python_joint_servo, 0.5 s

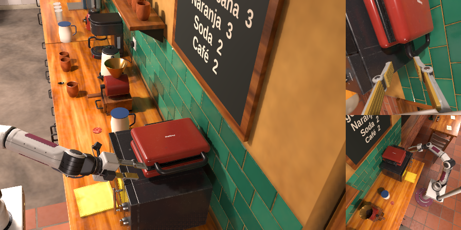R joints 35 11 89 57 46 24, 626 -220 390, 85 14 -51, 52 -5 85, 49. Camera 375 -1159 1395, 30 74 -60, 94 -32 7
arm.servo_j([0.608, 0.196, 1.558, 0.996, 0.794, 0.420])
arm.gripper.move(0.049)

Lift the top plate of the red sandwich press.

arm.servo_j([0.557, 0.261, 1.494, 0.995, 0.732, 0.363])
